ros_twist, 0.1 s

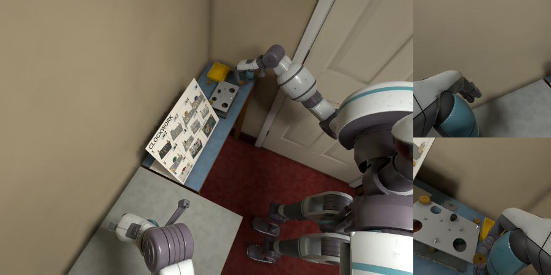R 448 -640 918, 1 0 -100, 96 -29 1, 7, tips 22 38 153, 24 76 155, 9 55 79. L 595 248 1149, 0 0 -100, -100 0 0, 119, tips 21 14 152, 30 -130 154, 6 -130 154. Base. Camera 403 280 1897, 12 -47 -88, -96 -28 2

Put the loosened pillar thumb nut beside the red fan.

right_twist: {linear: {x: -0.039, y: -0.090, z: -0.208}, angular: {x: 0.01, y: -0.05, z: 0.11}}
right_gripper: {position: 0.000}
right_thumb: {thumb_x: 0.000, thumb_y: 0.000, thumb_z: 0.000}
right_index: {index_x: 0.000, index_y: 0.000, index_z: 0.000}
right_middle: {middle_x: 0.000, middle_y: 0.000, middle_z: 0.000}
left_twist: {linear: {x: 0.000, y: 0.000, z: 0.000}, angular: {x: 0.00, y: 0.00, z: 0.00}}
left_gripper: {position: 0.119}
left_thumb: {thumb_x: 0.000, thumb_y: 0.000, thumb_z: 0.000}
left_index: {index_x: 0.000, index_y: 0.000, index_z: 0.000}
left_middle: {middle_x: 0.000, middle_y: 0.000, middle_z: 0.000}
cmd_vel: {linear: {x: 0.000, y: 0.000}, angular: {z: 0.00}}
